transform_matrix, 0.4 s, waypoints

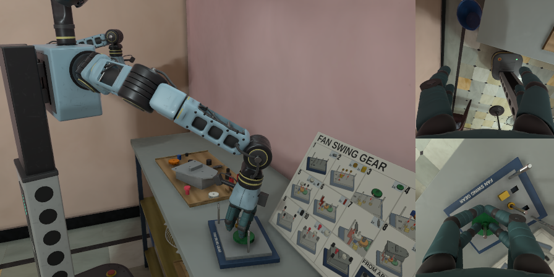R 256 -660 59, -11 18 -98, 87 50 0, 0, tips 19 -8 130, 19 6 130, -19 15 131, -19 -14 131. L 342 334 297, 0 0 -100, 0 -100 0, 112, tips 19 66 131, 19 -66 131, -19 -66 131, -19 66 131. Base. Camera -239 -1246 555, 54 78 -31, 82 -57 -1
right matrix: -0.487 0.867 -0.108 0.256 0.848 0.499 0.180 -0.660 0.210 -0.004 -0.978 0.059; gripper: 0.000; thumb: 0.019 -0.008 0.130; index: 0.019 0.006 0.130; middle: -0.019 0.015 0.131; ring: -0.019 -0.014 0.131
left matrix: 1.000 0.000 -0.002 0.342 0.000 -1.000 -0.001 0.334 -0.002 0.001 -1.000 0.297; gripper: 0.112; thumb: 0.019 0.066 0.131; index: 0.019 -0.066 0.131; middle: -0.019 -0.066 0.131; ring: -0.019 0.066 0.131
base: 0.000 0.000 0.000

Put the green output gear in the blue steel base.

right matrix: -0.488 0.866 -0.104 0.256 0.849 0.499 0.175 -0.660 0.203 -0.003 -0.979 0.058; gripper: 0.023; thumb: 0.019 -0.019 0.131; index: 0.019 0.020 0.130; middle: -0.019 0.021 0.131; ring: -0.019 -0.021 0.131
left matrix: 1.000 0.000 -0.001 0.342 0.000 -1.000 -0.001 0.334 -0.001 0.001 -1.000 0.297
